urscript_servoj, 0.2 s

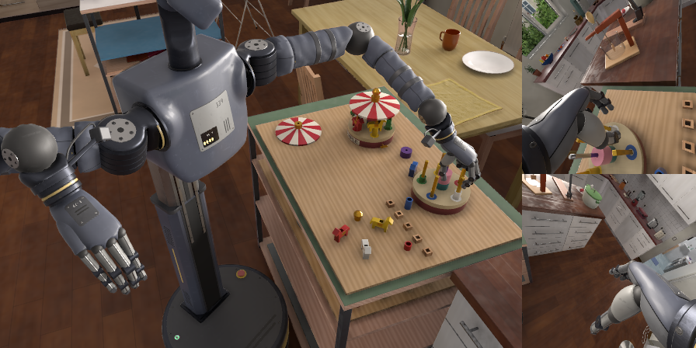R joints 68 123 -35 132 112 -72 20, 304 -408 1329, 0 0 -100, 100 0 0, 96, tips 15 -12 123, 21 106 124, 4 106 125, -13 107 122, -28 104 102. L joints 88 69 -110 86 64 -36 45, 599 462 1027, 3 -2 -100, -98 -18 -2, 41, tips 15 -18 125, 24 -74 125, 6 -75 125, -10 -41 65, -21 -39 58. Torso joints 844. Base. Camera 796 -569 1903, -51 54 -67, 76 65 -5
servoj([1.1783, 2.1541, -0.6138, 2.3038, 1.9526, -1.2486, 0.3473]) # right
rq_move(0) # right
set_thumb([0.015, -0.012, 0.123]) # right
set_index([0.021, 0.106, 0.124]) # right
set_middle([0.004, 0.106, 0.125]) # right
set_ring([-0.013, 0.107, 0.122]) # right
set_little([-0.028, 0.104, 0.102]) # right
servoj([1.5348, 1.1996, -1.9127, 1.4934, 1.1185, -0.6289, 0.7784]) # left
rq_move(145) # left
set_thumb([0.015, -0.018, 0.125]) # left
set_index([0.024, -0.074, 0.125]) # left
set_middle([0.006, -0.075, 0.125]) # left
set_ring([-0.010, -0.041, 0.065]) # left
set_little([-0.021, -0.039, 0.058]) # left
set_torso([0.844])
set_base([0.000, 0.000, 0.0000])

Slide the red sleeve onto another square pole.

servoj([1.5150, 1.1987, -1.9033, 1.5328, 1.2407, -0.5609, 0.5997]) # left
set_thumb([0.015, -0.018, 0.124]) # left
set_middle([0.006, -0.074, 0.125]) # left
set_ring([-0.010, -0.040, 0.066]) # left
set_little([-0.021, -0.039, 0.059]) # left
set_base([0.000, 0.000, -0.0004])
